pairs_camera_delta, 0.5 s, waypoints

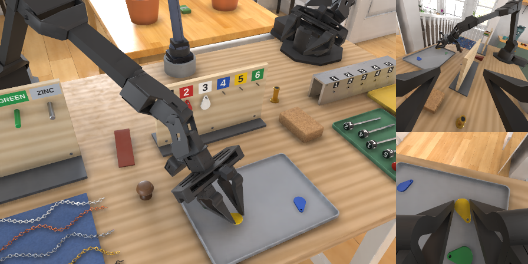R 66 150 632, 49 86 15, -69 49 -53, 23. L 233 -209 829, -71 63 -32, -70 -57 43, 66. Camera 558, 1 -77 -64

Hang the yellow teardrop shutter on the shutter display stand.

R: position x=+18 y=-55 z=+36 rotation rx=+4.4 ry=+9.2 rz=-13.8 grip=-3 | L: position x=+0 y=+0 z=+0 rotation rx=+0.1 ry=+0.0 rz=-0.1
